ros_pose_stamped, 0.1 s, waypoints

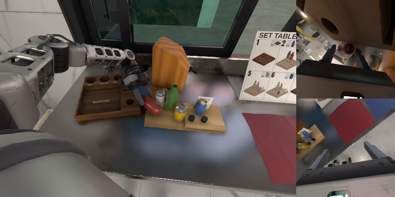R 365 -247 255, 43 0 -90, 0 -100 0, 110. L 431 256 44, -33 -73 -59, 92 -13 -37, 59. Base. Head 32 47. Camera 107 43 470, 58 37 -73, 54 -84 0
right_pose: {position: {x: 0.3653, y: -0.2473, z: 0.2546}, orientation: {x: 0.975, y: 0.001, z: 0.222, w: 0.001}}
right_gripper: {position: 0.1100}
left_pose: {position: {x: 0.4310, y: 0.2555, z: 0.0437}, orientation: {x: 0.617, y: 0.644, z: -0.427, w: 0.149}}
left_gripper: {position: 0.0590}
base: {forward: 0.0000, left: 0.0000, turn_left: 0.000}
head: {pan: 0.565, tilt: 0.820}

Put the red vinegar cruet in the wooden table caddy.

right_pose: {position: {x: 0.3655, y: -0.2473, z: 0.2548}, orientation: {x: 0.975, y: 0.001, z: 0.222, w: 0.000}}
left_pose: {position: {x: 0.4310, y: 0.2556, z: 0.0438}, orientation: {x: 0.617, y: 0.646, z: -0.426, w: 0.146}}
left_gripper: {position: 0.0370}
base: {forward: 0.0007, left: 0.0000, turn_left: 0.001}
head: {pan: 0.562, tilt: 0.818}
